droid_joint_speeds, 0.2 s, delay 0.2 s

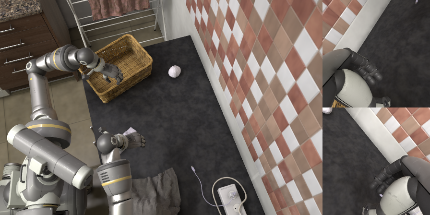R joints 147 14 -74 110 -103 92 -108, 609 101 271, 0 0 -100, 91 41 0, 23, tips 13 22 104, 18 56 105, 3 58 105, -10 58 102, -23 61 92. L joints -40 73 111 122 102 -80 3, 528 430 231, -1 0 -100, -97 25 1, 28, tips 12 -20 104, 18 -59 105, 3 -61 105, -10 -61 102, -23 -64 92. Torso joints 84. Camera 708 -334 1529, 2 42 -91, 99 -10 -2

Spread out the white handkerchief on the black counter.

[-0.28, -0.25, -0.19, -0.05, -0.22, -0.40, -0.38, 0.71, 0.000, 0.000, 0.000, 0.000, 0.000, 0.000, 0.000, 0.000, 0.000, 0.000, 0.000, 0.000, 0.000, 0.000, 0.000, -0.08, 0.15, -0.23, -0.05, -0.15, 0.26, -0.08, 0.65, 0.003, 0.013, 0.004, 0.000, -0.009, 0.001, 0.000, 0.000, 0.000, 0.000, 0.000, 0.000, 0.000, 0.000, 0.000, 0.000]
